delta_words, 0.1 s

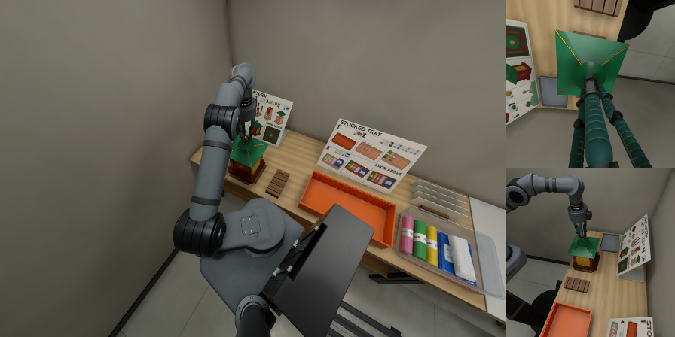R -37 605 593, 0 100 1, 38 1 -92, 29. Camera 880, 0 83 56, 100 0 0

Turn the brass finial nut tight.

R left 1 near 1 cw 28 close 5
